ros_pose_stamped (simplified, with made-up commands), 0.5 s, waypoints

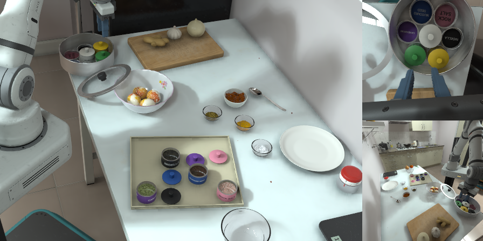R 586 157 132, 0 0 -100, 45 89 0, 30. Base. Camera -519 -874 1086, 63 39 -67, 57 -82 7
pose: {position: {x: 0.5860, y: 0.1571, z: 0.1315}, orientation: {x: 0.234, y: 0.972, z: 0.001, w: 0.000}}
gripper: {position: 0.0304}
base: {forward: 0.0000, left: 0.0000, turn_left: 0.000}

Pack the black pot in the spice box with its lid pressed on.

pose: {position: {x: 0.4747, y: -0.0145, z: 0.1286}, orientation: {x: 0.234, y: 0.972, z: 0.001, w: -0.001}}
base: {forward: -0.0002, left: 0.0000, turn_left: -0.001}
